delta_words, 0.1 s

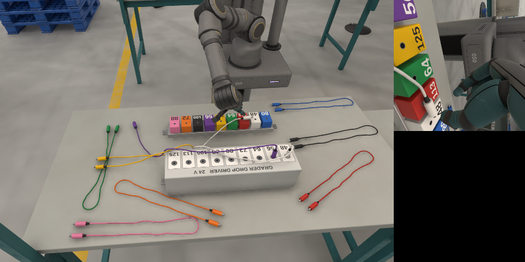R 161 637 724, 57 81 11, -16 -2 99, 14, tips 13 20 104, 13 58 105, 5 37 63. Base. Camera 748, -1 72 69, 100 1 0

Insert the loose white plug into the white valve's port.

R right 12 down 27 away 3 cw 1 tipright 1 open 1t500500500i500500500m500500500
